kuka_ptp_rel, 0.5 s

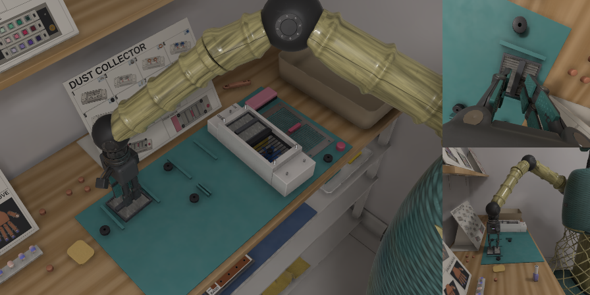R joints 116 -17 31 72 -28 -49 138, 790 224 57, 0 0 -100, 100 1 0, 29. Torso joints 642. Base. Camera 82 604 1124, 45 -47 -76, -73 -69 0

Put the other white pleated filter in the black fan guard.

PTP_REL {A1 -1.03, A2 -0.29, A3 -0.30, A4 -0.56, A5 -0.39, A6 0.38, A7 0.19}
